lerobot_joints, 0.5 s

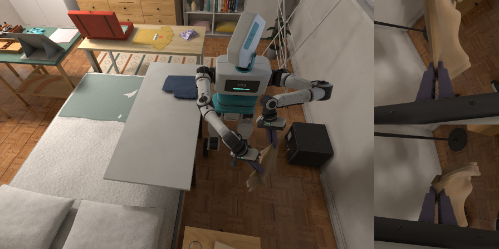R joints 97 -2 -70 28 -75 77 58, 661 77 1084, 16 64 -75, -41 -65 -64, 7. L joints 119 26 -97 98 -89 102 39, 508 161 1085, 34 29 -89, -39 -82 -42, 7. Torso joints 335. Base. Camera 1118 -192 2039, -59 -10 -80, -11 99 -4
{"right_j1.pos": 97.1, "right_j2.pos": -2.0, "right_j3.pos": -70.1, "right_j4.pos": 27.7, "right_j5.pos": -74.6, "right_j6.pos": 76.5, "right_j7.pos": 57.7, "right_grip.pos": 6, "left_j1.pos": 118.7, "left_j2.pos": 26.5, "left_j3.pos": -97.1, "left_j4.pos": 98.1, "left_j5.pos": -89.4, "left_j6.pos": 101.5, "left_j7.pos": 39.5, "left_grip.pos": 5, "t1.pos": 335.0, "forward.pos": 0.0, "left.pos": 0.0, "turn_left.pos": 0.0}

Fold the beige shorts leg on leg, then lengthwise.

{"right_j1.pos": 97.1, "right_j2.pos": -1.9, "right_j3.pos": -70.1, "right_j4.pos": 27.9, "right_j5.pos": -74.7, "right_j6.pos": 76.4, "right_j7.pos": 57.7, "right_grip.pos": 4, "left_j1.pos": 118.8, "left_j2.pos": 26.5, "left_j3.pos": -97.1, "left_j4.pos": 98.2, "left_j5.pos": -89.3, "left_j6.pos": 101.7, "left_j7.pos": 39.7, "left_grip.pos": 4, "t1.pos": 335.1, "forward.pos": -22.0, "left.pos": 0.0, "turn_left.pos": 0.1}
